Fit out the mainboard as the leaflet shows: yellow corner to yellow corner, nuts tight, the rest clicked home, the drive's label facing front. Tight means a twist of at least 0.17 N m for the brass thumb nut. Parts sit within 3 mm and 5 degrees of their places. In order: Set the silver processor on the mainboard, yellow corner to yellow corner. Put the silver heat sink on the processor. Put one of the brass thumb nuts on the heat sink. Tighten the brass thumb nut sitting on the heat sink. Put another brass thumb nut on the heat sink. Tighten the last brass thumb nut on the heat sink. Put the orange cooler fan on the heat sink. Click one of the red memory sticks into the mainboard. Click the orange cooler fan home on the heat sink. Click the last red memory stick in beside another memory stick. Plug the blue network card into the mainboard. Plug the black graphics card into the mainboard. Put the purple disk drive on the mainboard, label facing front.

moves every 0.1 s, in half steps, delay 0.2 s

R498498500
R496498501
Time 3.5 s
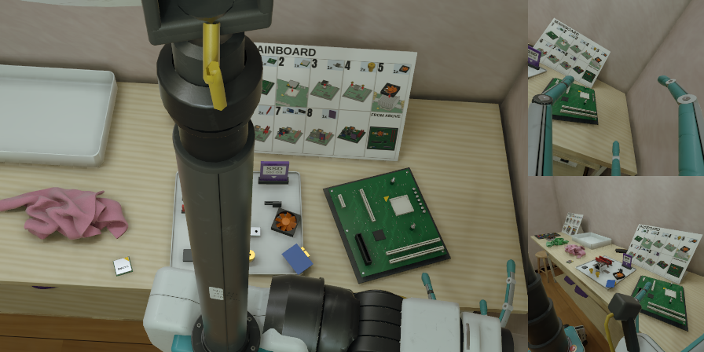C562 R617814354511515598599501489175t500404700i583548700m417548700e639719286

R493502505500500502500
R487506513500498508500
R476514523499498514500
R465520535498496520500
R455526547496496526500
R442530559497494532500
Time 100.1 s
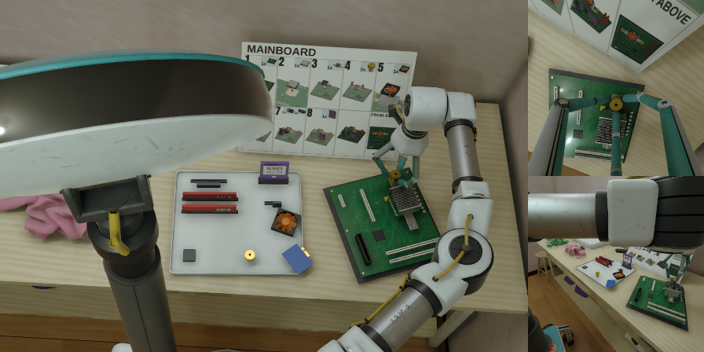C562 R594851438500600499600500504031t500478699i519511700m481511699e596772349

R497496497502350500500
R497496497500390500500t500504501i495497500m504498500
R498496498500436500500t500504501i495497500m501500500
Rt500505500i499499499
Rt500503499i496496498m504498499
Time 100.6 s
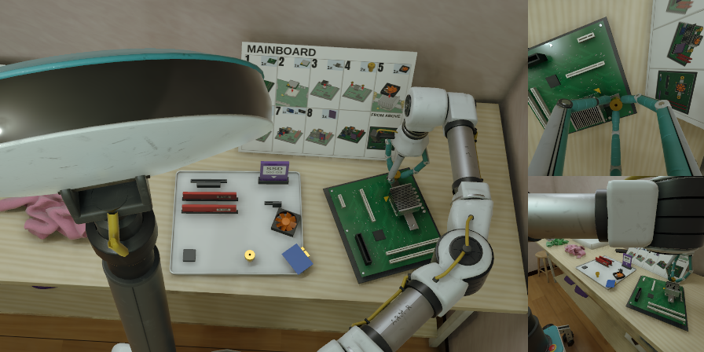C562 R594851438500600500549500587023t500482699i515509700m484509700e596772348

Rt500508496i490492495m511494496
Rt500513495i483488493m517490493
Rt500515495i481487492m518489493
Rt500510497i487490495m512493496
hold
R497494495
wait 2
Rt500511497i486488494m513491495
Rt500512496i484487493m515490494
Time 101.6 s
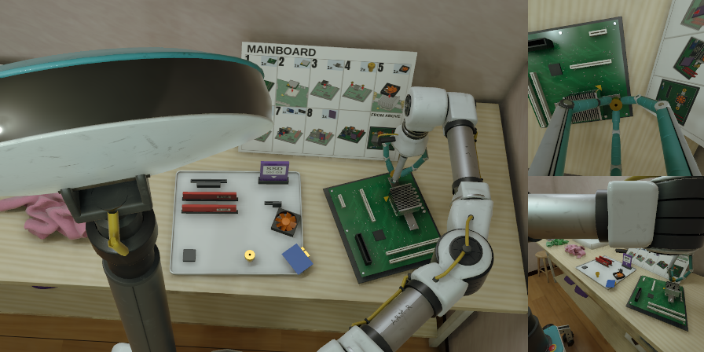C562 R594851438500600500538500592019t500485699i513509700m486508699e596772348

Rt500514495i482486492m517489493
hold
R498494498500526500500
R498494498500572500500i483486493
R498494498500616500500
R497494497500642500500
R497494497500652500500i481488492m515488493e496498507
R497494497500656498500
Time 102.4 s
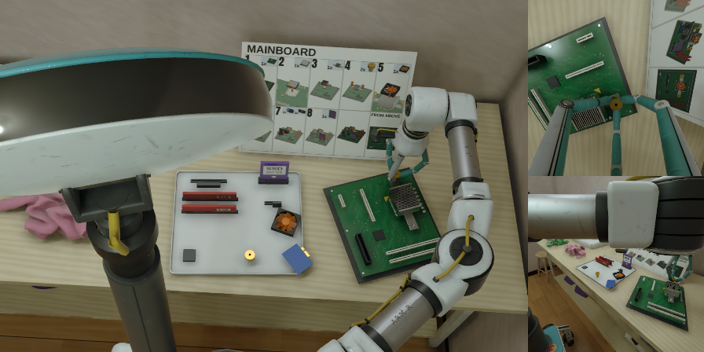C562 R594851438500600500564501577018t500485699i514508700m488509699e596772348

R496494499498658498500i481489492m514487493
R496494499500658500500
R498494500500658500500
R498494498500658500500
R497494497500658498500e497498505
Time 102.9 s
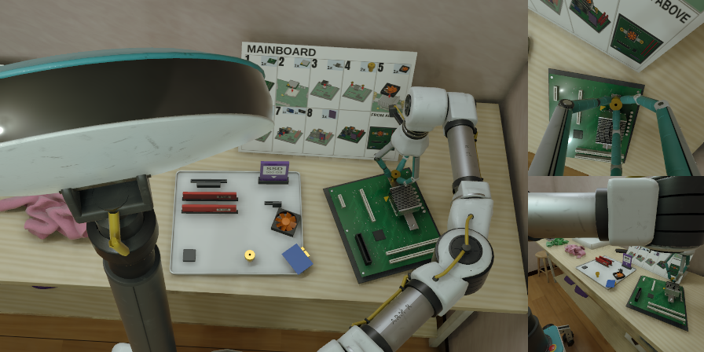C562 R594851438500600499598500482018t500484699i513508700m487508699e596772349

R497494497498660498500
R497494497500660498500
R498494498500658500500
R498494498500658500500
R498494498500658500500e494494507
